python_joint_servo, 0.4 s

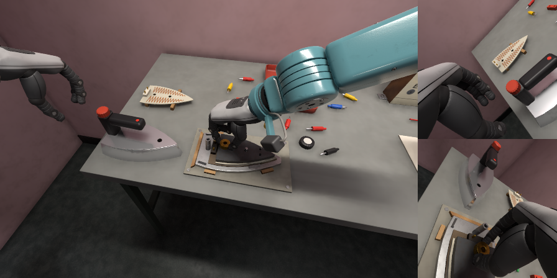R joints 140 34 -132 124 70 -29 52, 488 -75 849, 0 0 -100, 65 76 0, 7, tips 15 32 124, 15 64 125, 6 45 63. L joints 101 63 -68 118 75 -76 34, 546 244 937, 0 0 -100, -94 35 0, 38, tips 15 -20 125, 24 -73 126, 7 -74 126. Torso joints 159. Base. Camera 213 -8 1204, 63 -7 -77, -10 -99 0
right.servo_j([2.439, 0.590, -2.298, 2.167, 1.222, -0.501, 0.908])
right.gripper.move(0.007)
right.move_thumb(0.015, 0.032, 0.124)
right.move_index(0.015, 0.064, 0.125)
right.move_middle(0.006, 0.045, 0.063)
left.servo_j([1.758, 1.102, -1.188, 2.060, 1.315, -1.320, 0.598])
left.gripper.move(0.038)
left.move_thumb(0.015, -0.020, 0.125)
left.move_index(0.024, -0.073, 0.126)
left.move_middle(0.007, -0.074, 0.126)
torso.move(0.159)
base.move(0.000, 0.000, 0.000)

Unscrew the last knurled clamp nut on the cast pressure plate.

right.servo_j([2.304, 0.670, -2.155, 2.021, 1.852, -0.528, -0.111])
right.gripper.move(0.000)
right.move_thumb(0.015, 0.038, 0.122)
right.move_index(0.017, 0.056, 0.122)
right.move_middle(0.006, 0.045, 0.062)
left.servo_j([1.763, 1.103, -1.184, 2.061, 1.319, -1.325, 0.598])
left.move_middle(0.008, -0.074, 0.126)
torso.move(0.157)
